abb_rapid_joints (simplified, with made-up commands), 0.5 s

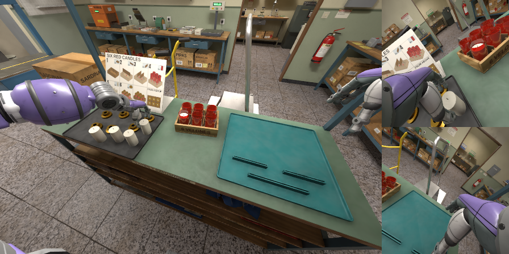R joints 119 66 -79 115 -107 82 -130, 497 -253 307, 0 0 -100, 100 0 0, 96, tips 15 -12 123, 21 106 124, 4 106 125, -13 107 122. L joints 95 80 -92 104 60 -42 38, 494 391 89, 0 0 -100, -100 -1 0, 58, tips 15 -10 124, 24 -83 125, 6 -83 125, -10 -40 66. Torso joints 478. Base. Camera 139 26 510, 66 23 -72, 32 -95 0
T_ROB_R: MoveAbsJ [119.1,65.9,-79.0,115.4,-106.6,81.8,-130.2], v10, fine, tool0;
T_ROB_R: g_MoveTo 96.0;
T_ROB_R: Set_thumb [15.0,-12.1,123.1];
T_ROB_R: Set_index [21.1,105.7,124.2];
T_ROB_R: Set_middle [4.0,106.3,125.3];
T_ROB_R: Set_ring [-12.5,106.7,121.6];
T_ROB_L: MoveAbsJ [94.9,80.3,-92.0,104.2,60.5,-42.1,37.9], v10, fine, tool0;
T_ROB_L: g_MoveTo 58.2;
T_ROB_L: Set_thumb [14.7,-9.9,124.3];
T_ROB_L: Set_index [23.9,-83.0,125.3];
T_ROB_L: Set_middle [6.0,-83.2,125.2];
T_ROB_L: Set_ring [-9.7,-40.4,65.6];
Set_torso [478.2];
Set_base [0.0,0.0,0.0];

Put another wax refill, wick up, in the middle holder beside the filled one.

T_ROB_R: Set_thumb [14.9,-12.0,123.1];
T_ROB_L: MoveAbsJ [93.5,79.7,-92.5,103.4,59.0,-40.6,39.0], v30, fine, tool0;
T_ROB_L: g_MoveTo 58.6;
T_ROB_L: Set_thumb [14.9,-9.5,124.2];
T_ROB_L: Set_index [23.9,-83.2,125.3];
T_ROB_L: Set_middle [6.0,-82.9,125.2];
T_ROB_L: Set_ring [-9.7,-40.4,65.4];
Set_base [0.0,0.1,0.0];
